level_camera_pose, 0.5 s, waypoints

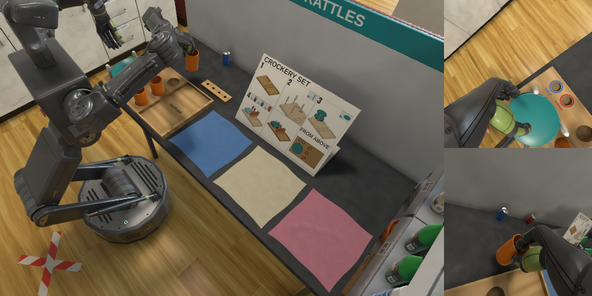R -165 805 1082, 5 100 0, 99 -5 15, 0, tips 15 40 124, 23 55 125, 8 53 126, -10 43 56, -22 42 51. L -472 785 1135, 50 76 -41, 50 -64 -58, 67, tips 15 -6 125, 21 -88 125, 4 -88 125, -12 -88 122, -27 -90 109. Base. Camera 1753, 0 82 57, 100 0 0
R459701520505600500599495515000t500500500i500500500m500500500r500500500l500500500 L382696534550576459550436442067t500500500i500500500m500500500r500500500l500500500 B500500500

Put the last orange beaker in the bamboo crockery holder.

R440704509505600500599495512000t500516494i499494498m498489494l501499501 Lt500501500l499500500
